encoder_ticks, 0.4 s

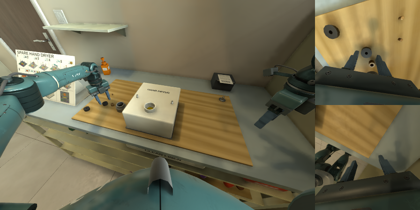R joints 137 81 -122 122 -77 99 11, 342 -359 207, 0 0 -100, 47 -88 0, 64. L joints 88 32 -105 41 -78 78 57, 618 350 49, 0 -1 -100, 75 -66 1, 51. Torso joints 498. Base. Head 1 43. Camera 112 1 484, 73 1 -68, 2 -100 0
3606,2974,657,3434,1172,3169,2175,64,3053,2408,851,2512,1160,2939,2697,51,498,0,0,2048,2060,2537

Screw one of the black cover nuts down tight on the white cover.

3606,2974,657,3434,1173,3169,2176,64,3024,2404,853,2494,1159,2917,2679,28,498,0,0,2048,2060,2537
